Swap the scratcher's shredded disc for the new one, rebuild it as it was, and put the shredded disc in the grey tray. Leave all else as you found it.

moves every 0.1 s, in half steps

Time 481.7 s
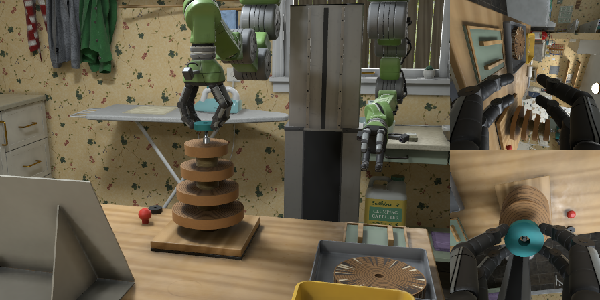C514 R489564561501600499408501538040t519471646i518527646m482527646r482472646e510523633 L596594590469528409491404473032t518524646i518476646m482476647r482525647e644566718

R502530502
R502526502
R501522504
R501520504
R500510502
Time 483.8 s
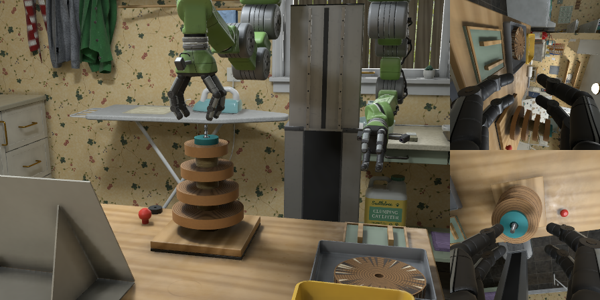C514 R482558566501600499407501537060t519462646i518539646m482538646r482462647e508519635 L596594590469528409492404473032t518524646i518476646m482476647r482525647e644566718

R401502571502494500500
R400514575502494500500
R413534571502496500500e465530539
R432554568
R456574558
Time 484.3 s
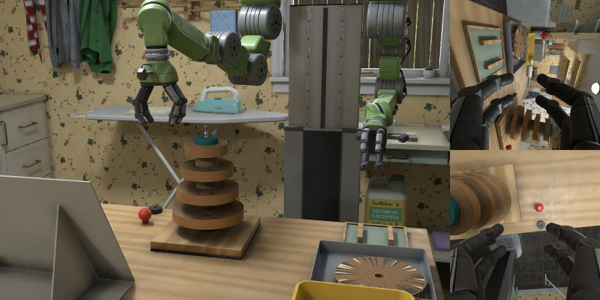C514 R459567585501600499406501534060t519462646i518538646m482538646r482462647e499524646 L595594590469528409491404474032t518524646i518476646m482476647r482525647e644566718

R471586550502498502500
R482594548
R487596544
R489598543
R489598543
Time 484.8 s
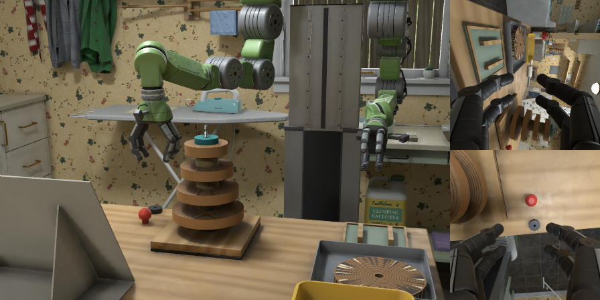C514 R454594597500600500406500533060t519462646i518538646m482538646r482462647e499543656 L596594590469528409491404473032t518524646i518476646m482476647r482525647e644566718

R489598543
R489596543
R490586539
R492574533
R496552526
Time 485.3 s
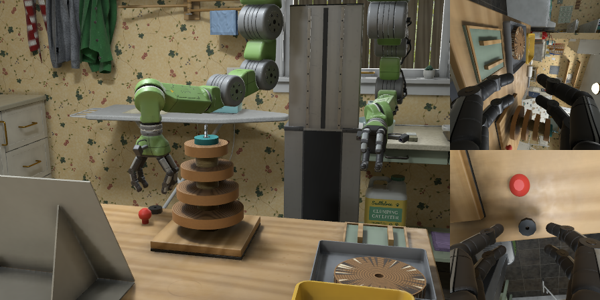C514 R451618607500600501406500533060t519462646i518538646m482538646r482462647e501557664 L596594590469528409491404473032t518524646i518476646m482476647r482525647e644567718

R497532518
R499514508
hold
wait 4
R504498501
hold
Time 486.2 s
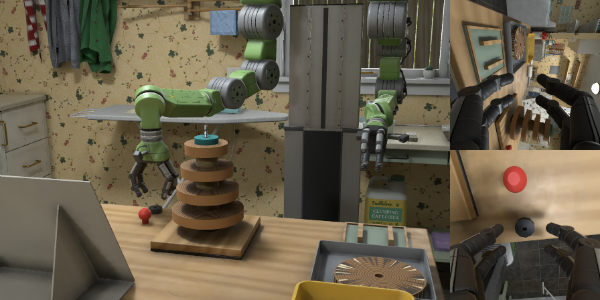C514 R450621608500600500406500533060t519462646i518538646m482538646r482462647e502560666 L596594590469528409491404473032t518524646i518476646m482476647r482525647e644567718

hold
hold
R502512502t500505500i500495500m500495500r500505500
R502528502
R502538500i500495500m500495500r500505500
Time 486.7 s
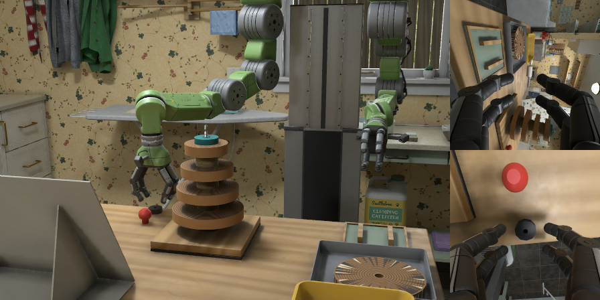C514 R451624608500600501406500533053t519466646i518535646m482535646r482465647e502561666 L596594590469528409491404474032t518524646i518476646m482476647r482525647e644567718

R500540500t500504500i500495500m500495500r500505500
R500534500498500500500t500504500i500495500m500496500r500505500
R502526502t500504500i500495500m500496500r500505500
R502512502t500504500i500495500m500496500r500505500
Rt500504500i500495500m500496500r500505500
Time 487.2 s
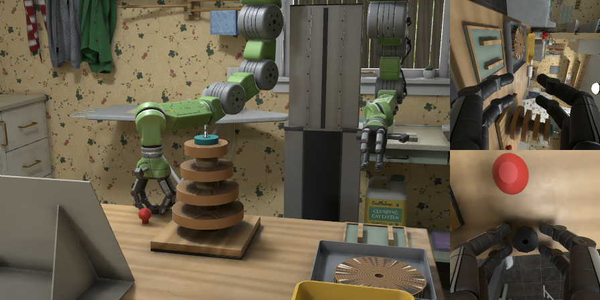C514 R450632608501600500406501533039t519472646i518528646m482528646r482473647e501564665 L596594590469528409491404473032t518524646i518476646m482476647r482525647e644567718

Rt500504500i500496500m500496500r500505500
Rt500504500i500496500m500496500r500505500
Rt500504500i500496500m500496500r500505500
Rt500504500i500496500m500496500r500505500
Rt500504500i500496500m500496500r500505500
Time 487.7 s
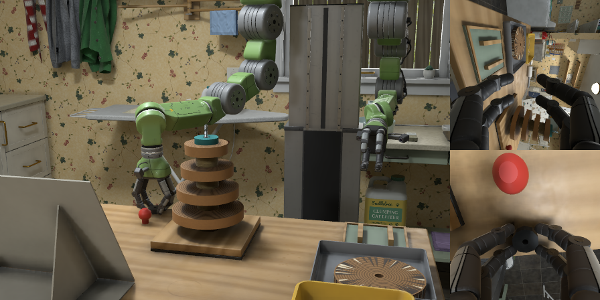C514 R450632608500600500406501533027t519479646i518522646m482522646r482480647e501564665 L596594590469528409491404473032t518524646i518476646m482476647r482525647e644567718

Rt500504500i500496500m500496500r500505500
Rt500504500i500496500m500496500r500505500
Rt500504500i500501500m500496500r500501500
Rt500504500i500501500m500501500
Rt500502499i500494498m500495498r500507497
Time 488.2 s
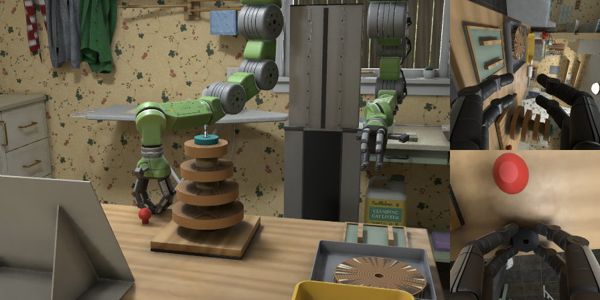C514 R450632608501600500406501533021t519484646i518521647m482521647r482482647e501564665 L596594590469528409491404474032t518524646i518476646m482476647r482525647e644567718

Rt499507497i500485495m500486495r500515494
Rt499511495i500480492m500480492r500520492
R502488500i500482494
R502468500i500483494
R507442495
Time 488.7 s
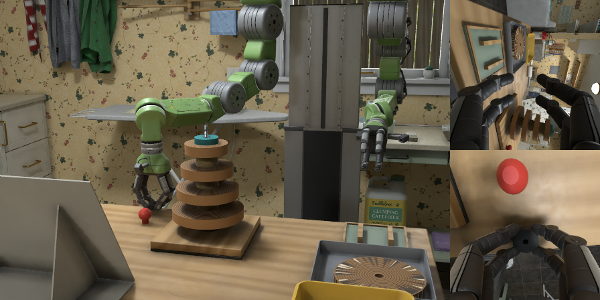C514 R451628608500600500406500533017t519484646i518517646m482518646r482484646e502563666 L596594590469528409491404473032t518524646i518476646m482476647r482525647e644567718

R516416486500502500500
R522396475t500512495i500481492m500480492r500520491
R528384468500502500500r500521491
R532380465
R532378463502504498500e501420472 Le500500500
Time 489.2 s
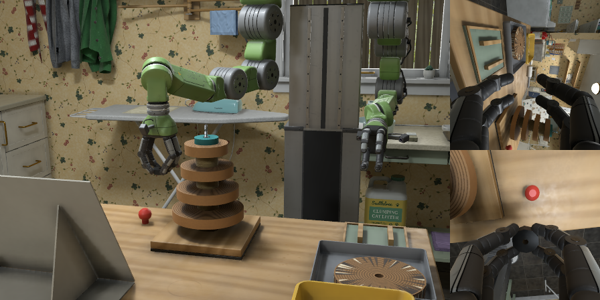C514 R457598600500600499406500535016t519485645i518517646m482517645r482484646e503552662 L596594590469528409491404474032t518524646i518476646m482476647r482525647e644567718

R532378463e501408470 Le500500500
R532378465500502498500
R534380463500502500500
R537382459500504500500
R542398452e503430458 Le500500500
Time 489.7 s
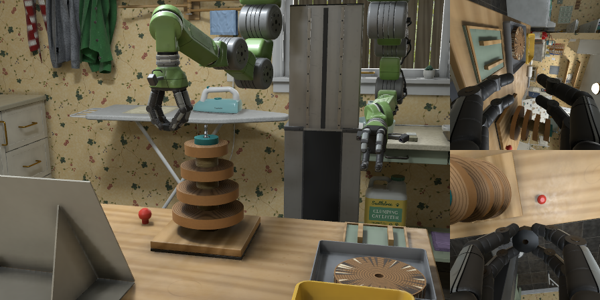C514 R466566589500600499407500538016t519485645i518517646m482517645r482484646e504529654 L596594590469528409491404474032t518524646i518476646m482476647r482525647e644567718

R553422440e508444451 Le500500500
R562452429e513462445
R567478424
R565494426
R560500431
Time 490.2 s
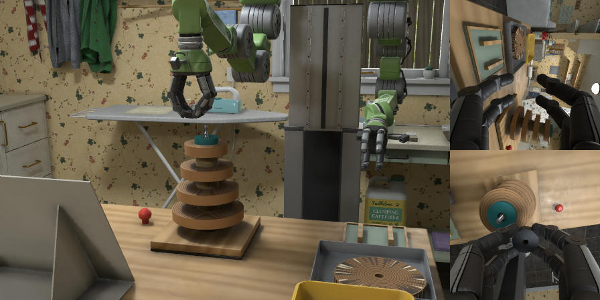C514 R483558569500600501407500538016t519485645i518517646m482517645r482484646e508519639 L596594590469528409491404473032t518524646i518476646m482476647r482525647e644567718

R550502445
R534502465
R519500481
hold
hold
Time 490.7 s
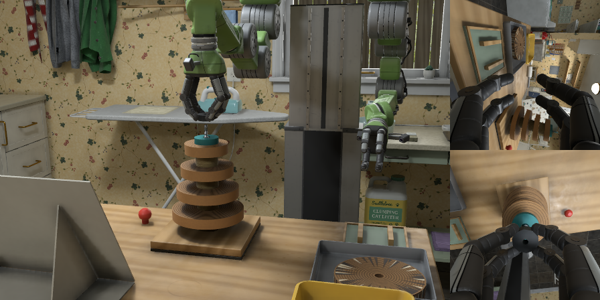C514 R490558561500600500407500538016t519485645i518517646m482517645r482484646e511519632 L596594590469528409491404473032t518524646i518476646m482476647r482525647e644566718

hold
R500500502
hold
R502506502
R502512502
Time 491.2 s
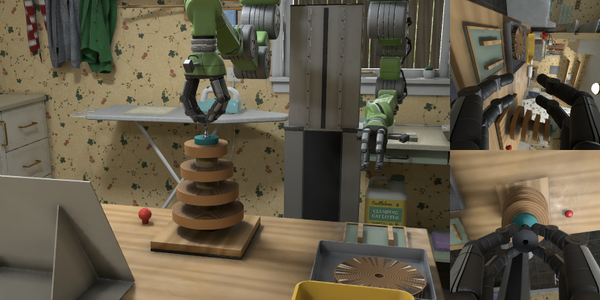C514 R490559561500600500407500538016t519485645i518517646m482517645r482484646e511520632 L596594590469528409491404473032t518524646i518476646m482476647r482525647e644566718

R502516502
R502520502
R502524502
R500524502
R500520502
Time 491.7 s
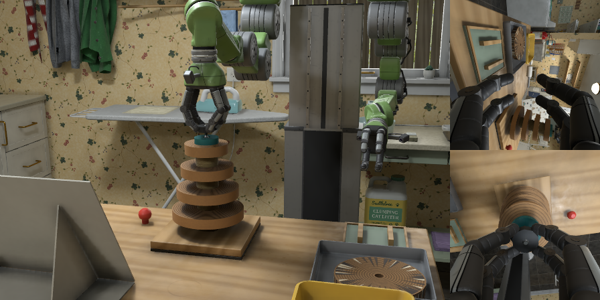C514 R489565561500600500407500538016t519485645i518517646m482517645r482484646e511524632 L596594590469528409491404473032t518524646i518476646m482476647r482525647e644566718

R500520502500510500500
R502512502500550500500
R500502502500594500500t499512495r500520492e499508496
R500502500500614498500e499502496
R500502500500618500500e500502498
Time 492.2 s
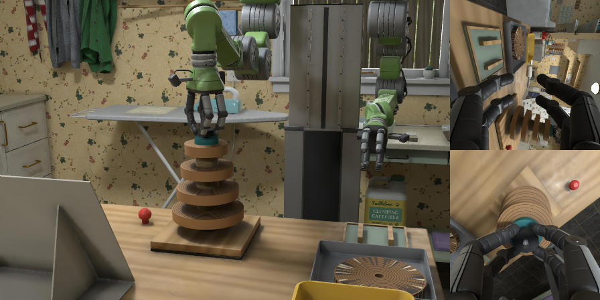C514 R489567561500600499454501589016t519485645i518517646m482517646r482485646e510527632 L596594590469528409491404474032t518524646i518476646m482476647r482525647e644566718

R502502502500618500500e500504498
R502502502500618500500
R502502502500620498500
R502502502500618498500
R502502500500618498500
